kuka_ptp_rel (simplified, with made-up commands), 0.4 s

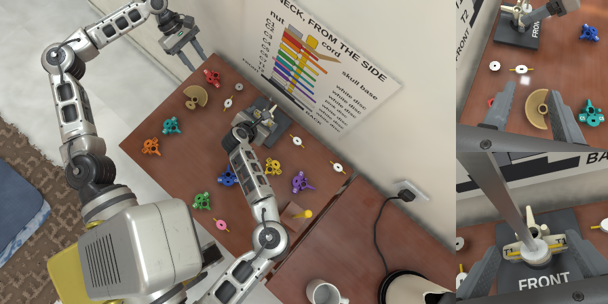R joints 91 -12 -107 69 -131 58 82, 546 176 87, 68 24 -69, 32 -95 -1, 80. L joints 104 80 -102 78 134 -83 101, 443 409 187, 19 -66 -73, -96 -27 0, 40. Torso joints 360. Base. Camera 263 -67 1117, 12 19 -97, 86 -52 0

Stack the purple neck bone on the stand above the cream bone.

R: PTP_REL {A1 1.27, A2 1.06, A3 0.64, A4 3.24, A5 0.09, A6 1.71, A7 1.15}
L: PTP_REL {A1 0.03, A2 0.07, A3 0.02, A4 0.11, A5 -0.03, A6 0.01, A7 0.05}
